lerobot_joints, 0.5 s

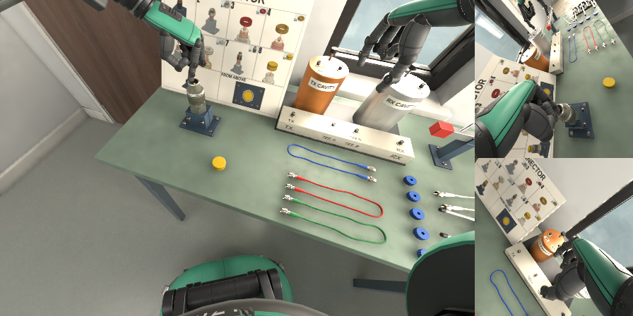R joints 158 94 -119 130 79 -83 42, 456 -335 228, 1 1 -100, 100 -9 1, 45, tips 15 6 124, 15 87 125, 6 44 74, -10 40 66, -22 39 59. L joints 105 26 -83 69 118 -75 -53, 585 16 160, -1 -1 -100, 9 100 -1, 0, tips 21 -44 80, 17 -47 124, 6 -43 74, -10 -40 67, -22 -39 60. Torso joints 155. Base. Camera 182 -15 419, 52 -13 -84, -17 -98 4
{"right_j1.pos": 158.3, "right_j2.pos": 93.6, "right_j3.pos": -119.4, "right_j4.pos": 129.6, "right_j5.pos": 79.0, "right_j6.pos": -82.7, "right_j7.pos": 41.6, "right_grip.pos": 47, "right_thumb_x.pos": 14.8, "right_thumb_y.pos": 6.0, "right_thumb_z.pos": 124.0, "right_index_x.pos": 15.0, "right_index_y.pos": 87.3, "right_index_z.pos": 125.3, "right_middle_x.pos": 6.5, "right_middle_y.pos": 44.0, "right_middle_z.pos": 73.7, "right_ring_x.pos": -9.8, "right_ring_y.pos": 40.2, "right_ring_z.pos": 65.9, "right_little_x.pos": -21.6, "right_little_y.pos": 38.7, "right_little_z.pos": 59.2, "left_j1.pos": 105.2, "left_j2.pos": 25.8, "left_j3.pos": -82.5, "left_j4.pos": 69.4, "left_j5.pos": 118.0, "left_j6.pos": -75.0, "left_j7.pos": -53.3, "left_grip.pos": 0, "left_thumb_x.pos": 21.2, "left_thumb_y.pos": -44.4, "left_thumb_z.pos": 80.2, "left_index_x.pos": 17.2, "left_index_y.pos": -47.5, "left_index_z.pos": 124.4, "left_middle_x.pos": 6.2, "left_middle_y.pos": -43.5, "left_middle_z.pos": 74.5, "left_ring_x.pos": -9.7, "left_ring_y.pos": -40.4, "left_ring_z.pos": 66.5, "left_little_x.pos": -22.4, "left_little_y.pos": -38.7, "left_little_z.pos": 59.6, "t1.pos": 154.8, "forward.pos": 0.0, "left.pos": 0.0, "turn_left.pos": 0.0}

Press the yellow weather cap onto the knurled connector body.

{"right_j1.pos": 158.3, "right_j2.pos": 93.5, "right_j3.pos": -119.5, "right_j4.pos": 129.6, "right_j5.pos": 79.0, "right_j6.pos": -82.6, "right_j7.pos": 41.6, "right_grip.pos": 46, "right_thumb_x.pos": 15.1, "right_thumb_y.pos": 6.3, "right_thumb_z.pos": 123.8, "right_index_x.pos": 15.4, "right_index_y.pos": 87.7, "right_index_z.pos": 125.4, "right_middle_x.pos": 6.5, "right_middle_y.pos": 43.1, "right_middle_z.pos": 73.2, "right_ring_x.pos": -9.8, "right_ring_y.pos": 40.2, "right_ring_z.pos": 66.1, "right_little_x.pos": -21.0, "right_little_y.pos": 38.8, "right_little_z.pos": 58.6, "left_j1.pos": 104.1, "left_j2.pos": 26.0, "left_j3.pos": -82.6, "left_j4.pos": 69.7, "left_j5.pos": 117.4, "left_j6.pos": -74.3, "left_j7.pos": -53.7, "left_grip.pos": 0, "left_thumb_x.pos": 20.6, "left_thumb_y.pos": -44.3, "left_thumb_z.pos": 80.7, "left_index_x.pos": 17.2, "left_index_y.pos": -48.6, "left_index_z.pos": 124.3, "left_middle_x.pos": 6.2, "left_middle_y.pos": -43.2, "left_middle_z.pos": 74.5, "left_ring_x.pos": -9.7, "left_ring_y.pos": -40.2, "left_ring_z.pos": 66.6, "left_little_x.pos": -21.7, "left_little_y.pos": -38.9, "left_little_z.pos": 60.0, "t1.pos": 154.7, "forward.pos": 0.2, "left.pos": -0.1, "turn_left.pos": 0.0}
